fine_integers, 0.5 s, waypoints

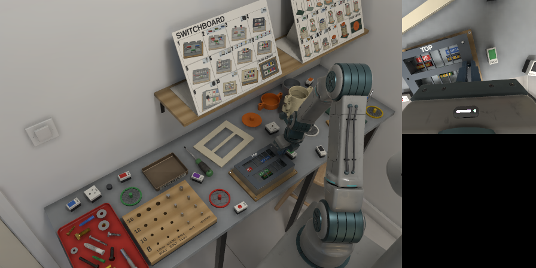R 403 -291 83, 20 -6 -98, -34 -94 -1, 8. Base. Camera 13 599 1182, 47 -49 -74, -72 -70 0
40321,-29052,8288,30538,-5326,3267,789,0,0,0

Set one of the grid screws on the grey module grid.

40316,-29051,7363,30542,-5327,3251,50,-4,-1,-1
